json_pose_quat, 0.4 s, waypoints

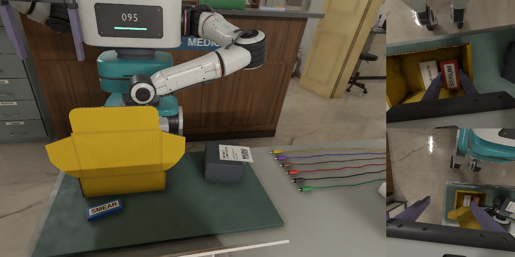R 328 -177 1161, 0 0 -100, 0 100 0, 128. L 415 48 847, 0 0 -100, -8 100 0, 49. Base. Camera 957 102 1329, -84 12 -53, 11 99 5
{"right": {"position": [0.328, -0.177, 1.161], "rotation": [0.000, 0.000, 1.000, 0.001], "gripper": 0.128}, "left": {"position": [0.415, 0.048, 0.847], "rotation": [0.001, 0.039, -0.999, 0.001], "gripper": 0.049}, "base": [0.000, 0.000, 0.000]}

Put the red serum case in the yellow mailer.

{"left": {"position": [0.415, 0.048, 0.830], "rotation": [-0.001, 0.039, -0.999, 0.001], "gripper": 0.039}}
